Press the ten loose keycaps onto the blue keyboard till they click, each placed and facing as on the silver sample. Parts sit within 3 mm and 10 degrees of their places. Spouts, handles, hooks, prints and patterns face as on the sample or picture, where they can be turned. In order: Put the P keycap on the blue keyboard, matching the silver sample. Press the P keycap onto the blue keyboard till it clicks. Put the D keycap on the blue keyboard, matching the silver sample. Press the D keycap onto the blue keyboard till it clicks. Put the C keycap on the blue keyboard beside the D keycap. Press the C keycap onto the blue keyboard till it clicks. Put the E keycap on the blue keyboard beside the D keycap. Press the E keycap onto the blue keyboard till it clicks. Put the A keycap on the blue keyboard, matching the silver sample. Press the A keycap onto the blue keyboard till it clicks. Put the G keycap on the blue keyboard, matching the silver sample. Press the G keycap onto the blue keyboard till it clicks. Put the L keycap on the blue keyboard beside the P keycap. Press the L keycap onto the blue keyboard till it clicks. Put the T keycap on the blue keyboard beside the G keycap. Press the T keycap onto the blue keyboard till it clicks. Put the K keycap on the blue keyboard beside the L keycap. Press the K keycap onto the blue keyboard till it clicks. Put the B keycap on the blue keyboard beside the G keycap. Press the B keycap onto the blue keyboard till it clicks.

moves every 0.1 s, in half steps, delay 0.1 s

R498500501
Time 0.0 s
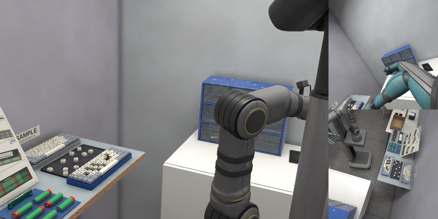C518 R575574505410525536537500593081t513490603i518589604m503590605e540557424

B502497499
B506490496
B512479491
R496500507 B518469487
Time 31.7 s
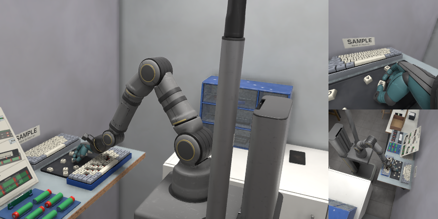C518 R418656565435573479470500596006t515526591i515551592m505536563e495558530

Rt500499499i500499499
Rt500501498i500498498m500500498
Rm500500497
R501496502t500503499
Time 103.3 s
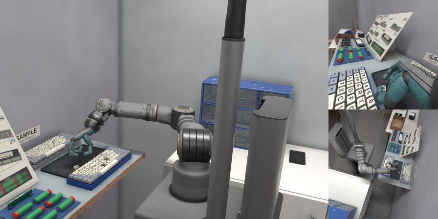C518 R427646551524580446408501461010t514523591i515556591m505536562e510613568

R467528509493446498500e353510436
R479530506495460497500
R490522503
hold
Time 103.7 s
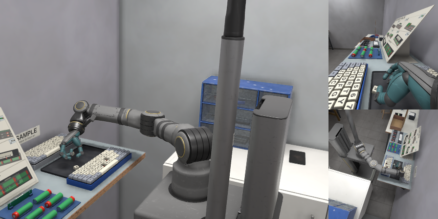C518 R421651553543577453426500433010t514523591i515556591m505536563e488614557

R501502504502498499500
hold
hold
hold
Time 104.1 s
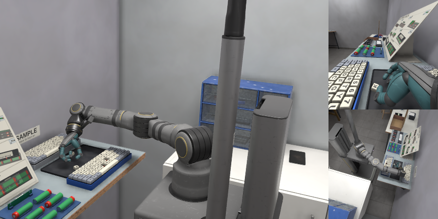C518 R421651553544577454427500431010t514523591i515556591m505536563e487614556

R500498500
hold
R503502497
R510508491501502502500
R515514485
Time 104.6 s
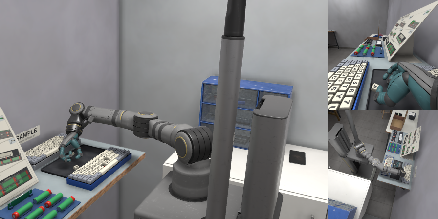C518 R422652552543578454427501432010t514523591i515556591m505536562e489614558

R517518485
R511518487
R506516492
R503510497t500505499i500495500
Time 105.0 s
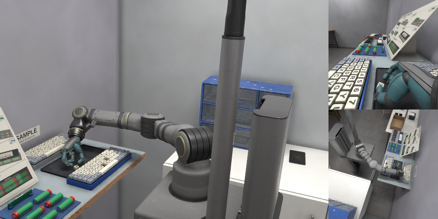C518 R424655550543578454427500432010t514523591i515556591m505536563e493616561

R502506499
Rt500504500i500495500
R500502500i500495500
R500500500t500497500i500499500
